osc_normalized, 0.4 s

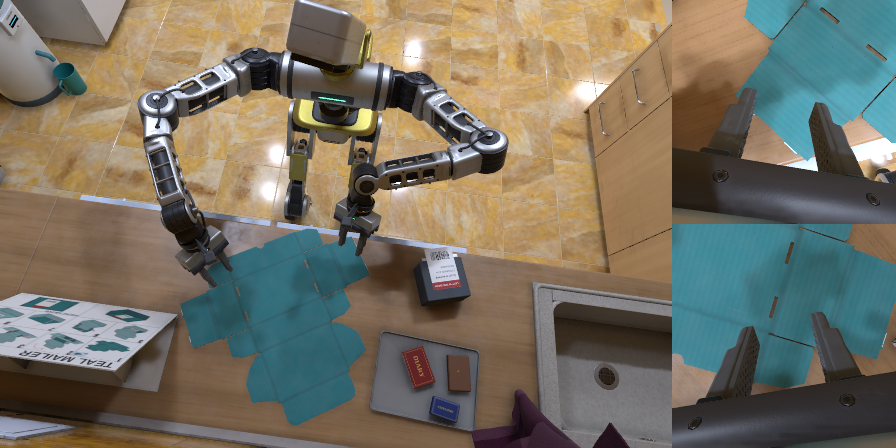R 610 -212 107, 34 33 -88, 85 -50 15, 45. L 480 108 99, 52 -3 -85, -46 -85 -25, 45. Base. Camera 836 63 1120, -37 0 -93, -14 99 5

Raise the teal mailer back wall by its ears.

[0.350, -0.088, -0.093, 0.246, -0.077, -0.361, 0.19, 0.108, 0.007, -0.067, -0.203, -0.220, 0.758, 0.17, 0.000, 0.000, 0.000]
